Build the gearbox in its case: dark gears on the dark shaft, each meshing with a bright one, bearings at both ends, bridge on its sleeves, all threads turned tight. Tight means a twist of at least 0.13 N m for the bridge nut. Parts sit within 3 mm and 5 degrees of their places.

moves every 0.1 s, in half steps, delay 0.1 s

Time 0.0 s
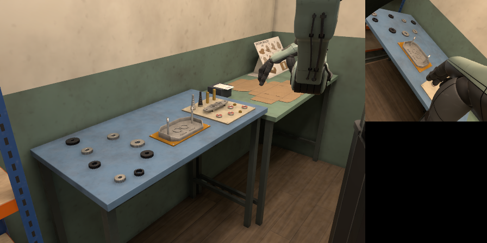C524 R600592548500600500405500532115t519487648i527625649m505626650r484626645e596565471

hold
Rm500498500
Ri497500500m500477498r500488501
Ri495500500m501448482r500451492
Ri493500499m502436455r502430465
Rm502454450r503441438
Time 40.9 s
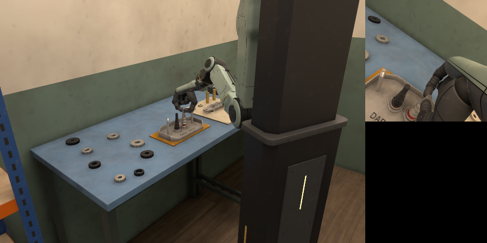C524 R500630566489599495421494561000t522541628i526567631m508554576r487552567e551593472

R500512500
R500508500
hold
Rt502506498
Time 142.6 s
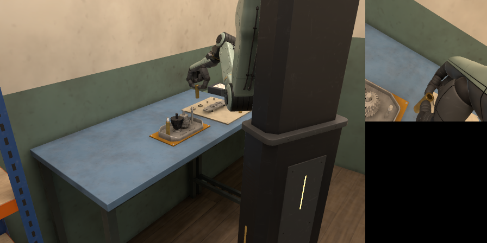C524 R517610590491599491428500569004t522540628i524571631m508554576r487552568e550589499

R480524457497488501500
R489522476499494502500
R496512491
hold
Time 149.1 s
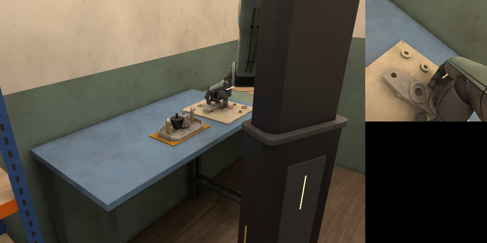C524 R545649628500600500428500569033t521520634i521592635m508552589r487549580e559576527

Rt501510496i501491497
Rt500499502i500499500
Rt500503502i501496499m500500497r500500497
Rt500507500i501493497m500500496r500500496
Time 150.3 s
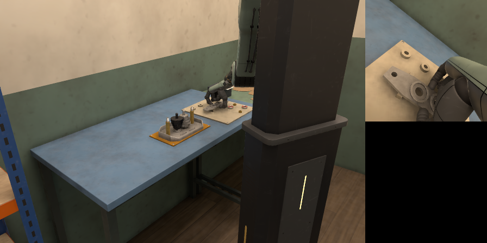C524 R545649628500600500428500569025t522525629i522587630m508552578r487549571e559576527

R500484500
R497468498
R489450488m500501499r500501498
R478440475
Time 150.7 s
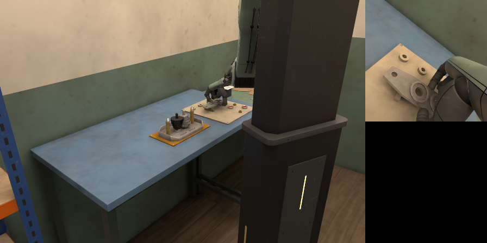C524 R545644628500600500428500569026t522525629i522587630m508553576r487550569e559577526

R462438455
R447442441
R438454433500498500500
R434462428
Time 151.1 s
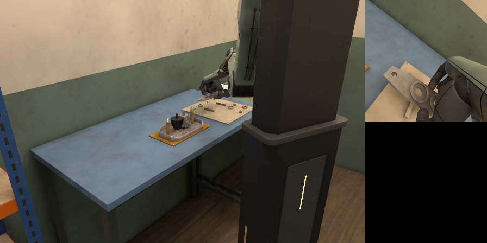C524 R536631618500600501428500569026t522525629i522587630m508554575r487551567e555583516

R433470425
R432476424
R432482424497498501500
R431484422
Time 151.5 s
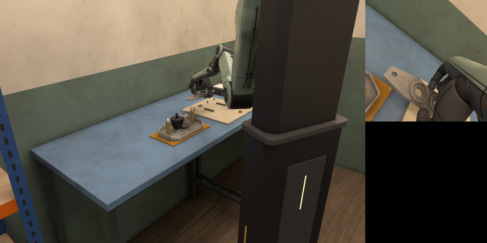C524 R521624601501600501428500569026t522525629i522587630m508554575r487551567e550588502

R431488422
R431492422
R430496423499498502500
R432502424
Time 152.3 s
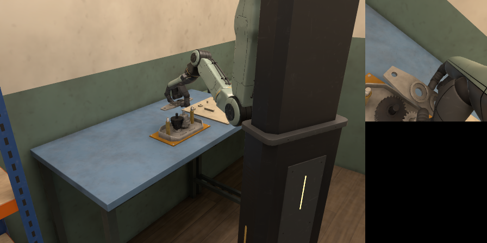C524 R493624570500600501426500568026t522525629i522587630m508554575r487551567e549593478

R491516487
hold
R500500500
hold
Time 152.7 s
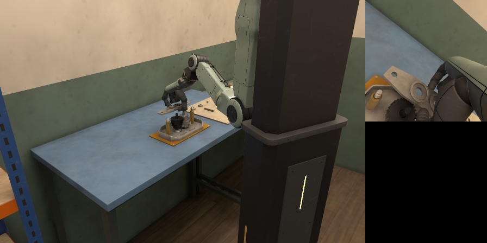C524 R491627567500600500426500568026t522525629i522587630m508554575r487551567e550593475

R501500498
R507498493
R513498487502500501500
R521498482
R523500479502500501500
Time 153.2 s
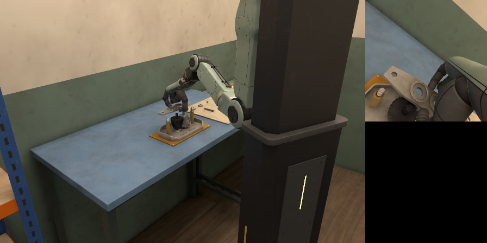C524 R492627566500600500426499568026t522525629i522587630m508554575r487551567e551593472

R519502481502500501500
R513504487
R509506494
R504508498
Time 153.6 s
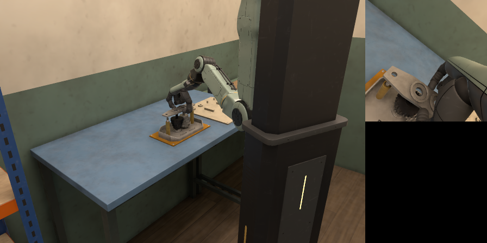C524 R496628562499600502426498568026t522525629i522587630m508554575r487551567e553593467

hold
hold
hold
hold
hold
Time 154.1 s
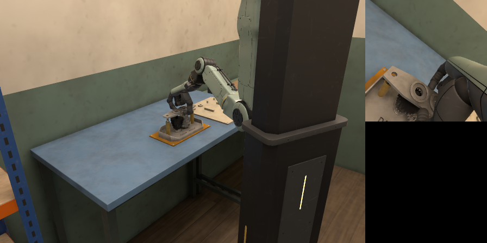C524 R497629562499600502426498568026t522525629i522587630m508554575r487551567e553593466

R501498498
hold
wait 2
R500500500503500499500
R502502501
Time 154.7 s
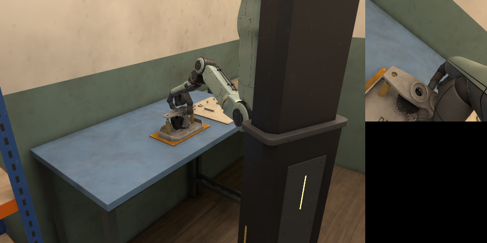C524 R497629562499600502426498568026t522525629i522587630m508554575r487551567e553593466

R502504501
R500506500
R500506500
R500506500
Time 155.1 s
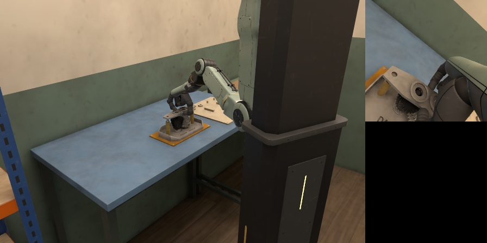C524 R497630562499600503426497568026t522525629i522587630m508554575r487551567e554593465

hold
hold
hold
R500502500
R500506500
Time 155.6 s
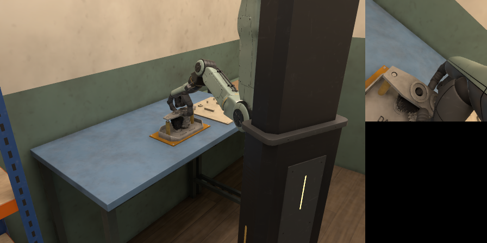C524 R497631562499600503426497568026t522525629i522587630m508554575r487551567e554593465

R501510498
R501510498
R500510500
R500508500
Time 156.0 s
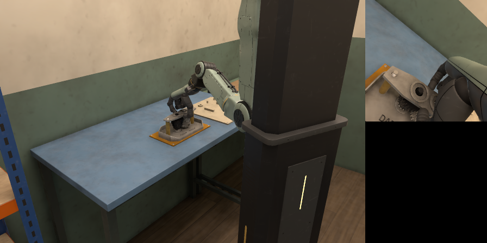C524 R497633562499600503426497568026t522525629i522587630m508554575r487551567e554593465

R500506500
R500504500
R500502500
hold
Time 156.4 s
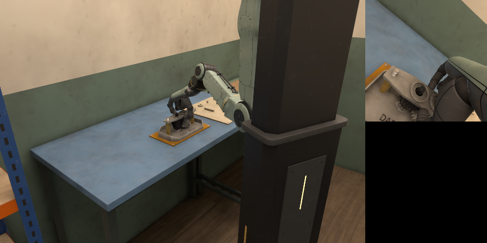C524 R497634562499600503426497568026t522525629i522587630m508554575r487551567e554593464

hold
R500498500t501505499i501495499
R500494500t500499500i500499500
R500492500i500501500
R500492500
R500494500t500499500i500501500
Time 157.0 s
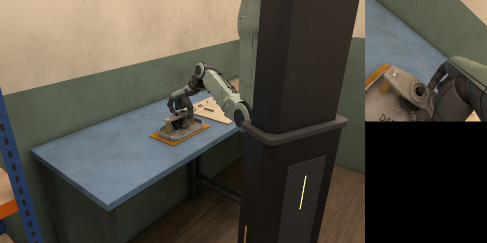C524 R497633562499600503426497568028t522524629i522588631m508554575r487551567e554593465

R500492500
R503476502t500494505i499505505m500500501r500500501
R508460505t497496505i498505506m500499506r500498506
R528462520500504500500m500499507r500497508
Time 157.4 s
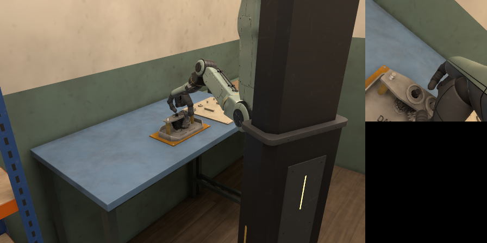C524 R498629562499600503426497568033t522520632i521592634m508554576r487551568e554593465

R549472538498508499500t498499502m500500507r500498508
R567480551498510499500m500500507r500500506
R578486560498512499500m500499506r500500504
R581492563498514499500t501500500m500499505
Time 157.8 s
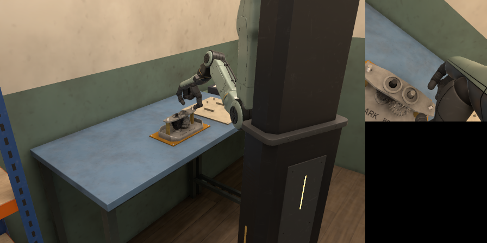C524 R507624569499600503430497571036t519519635i520594636m508553585r487548577e552593470

R582496561498514499500
R584500562500514500500r500500501
R584502562501514498500
R582504561499514497500
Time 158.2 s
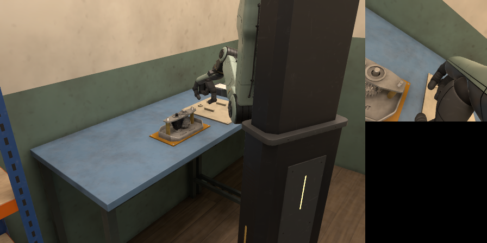C524 R528623585498600502439498579035t520519635i520594636m508552590r487548579e551593480

R582506561499514497500
R581508563499514497500
R581510563501516498500
R582512561501516498500
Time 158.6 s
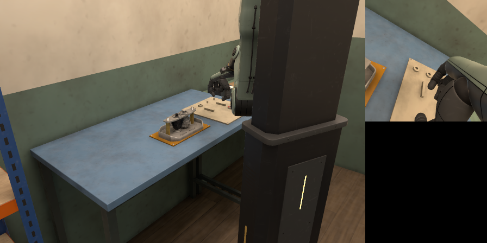C524 R546624598499600501447499585035t521519635i520594636m508552590r487548580e554591492

R581516560501514498500
R581518560501514498500
R581522560499514497500
R579528559499514497500
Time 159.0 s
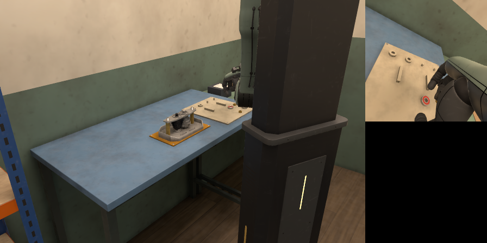C524 R562628610499600500456499590035t521519635i520594636m508552590r487548580e560588503

R575532557501514498500
R567538551501514498500
R554542541501512498500
R535542527
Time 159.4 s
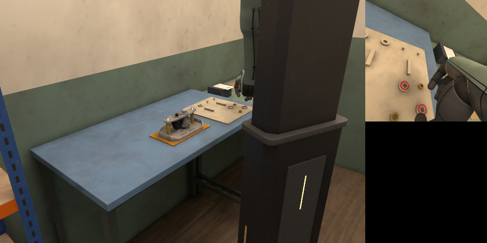C524 R579635622499600499465501594035t521519635i520594636m508552590r487548580e566582515

R517538515
R504524505501502498500
hold
hold
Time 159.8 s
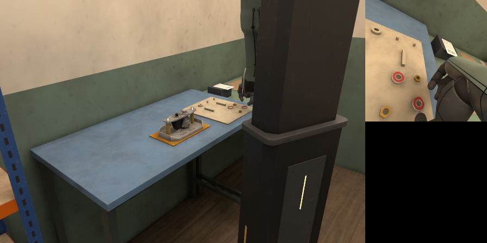C524 R584642626499600499468501595035t521519635i520594636m508552590r487548580e569580519

hold
R500512500t501502497i501498497
R500526500501500498500t501505494i501495494
R498532499t500503500i500497500m500500499r500500499
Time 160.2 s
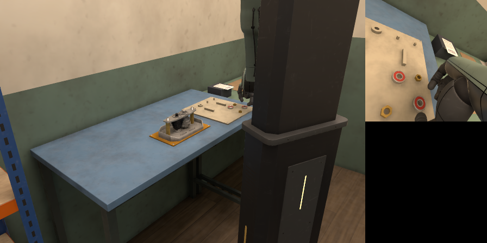C524 R584644626500600500469500595033t521520633i521592635m508552590r487548580e569580519

R498530499t500500499i500500498m499500500r500501500
R498524499t500500499i500501500r500500501
R500518500t501504499i501496497m500500499r500500499
R500510500t500500498i500499498m501500500r500499500
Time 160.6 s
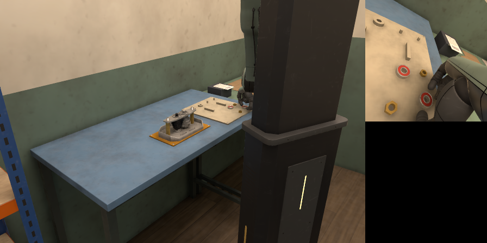C524 R584650626500600500469500595030t521522631i522590632m507552589r487549580e569580519

R499508497t500501500i500499500
Rt501505497i501495498m500500498r500500498
Rt501507497i501493498m500500496r500500496
Rt501505498i501495499
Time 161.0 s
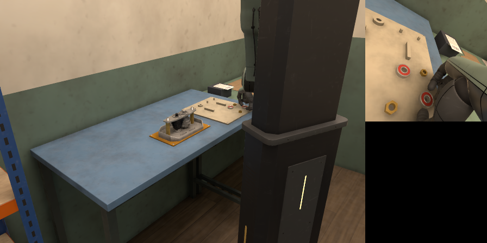C524 R584651626500600500469500595023t522526629i522585630m508552588r487548578e569579519

Rt501504499i501496500m500500496r500500496
Rt500504500i500497500m500500496r500500497
Ri500497500m500500496r500500497
Rt500504500i500497500m500500496r500501497
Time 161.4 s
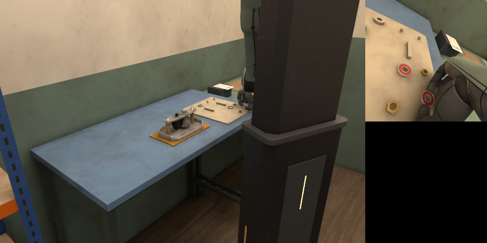C524 R584651626500600500469500595015t522532627i523580629m508552582r487548573e569580519

Ri500496500m500500496r500501497
Rt500504499m500500496r500501497
Ri501495499m500501497r500501497
R500500500t501505499
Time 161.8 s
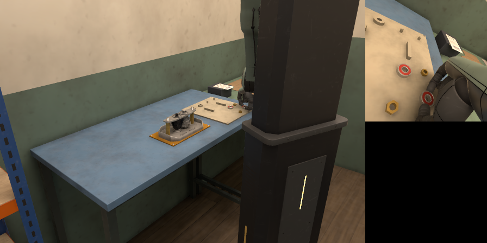C524 R584651626500600500469500595014t522533628i523580629m508552577r487549570e569580519

R500486500i501495499m500501499r500502499
R497466498m500501499r500502499
R482446487502496501500
R465436473500492500500
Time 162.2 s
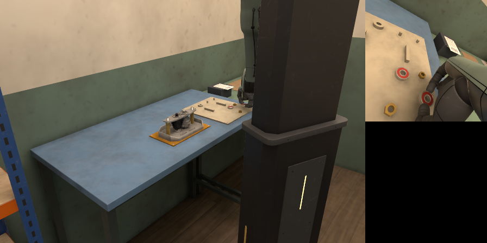C524 R583646626500600500468500595014t523533628i524579630m508554576r487552568e568580518

R446440459500488500500
R429446448500486500500
R419454440497486501500
R416462438497486501500
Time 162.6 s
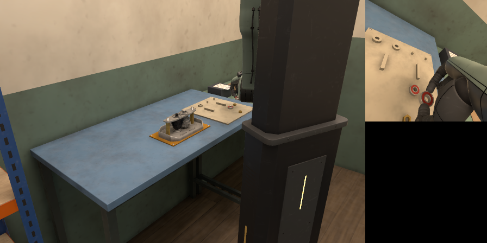C524 R570633616501600501460499592014t523533629i524579630m508554576r487552567e563585509

R414470437499486502500
R414474437498486503500
R413476436496486502500
R411480435497486501500
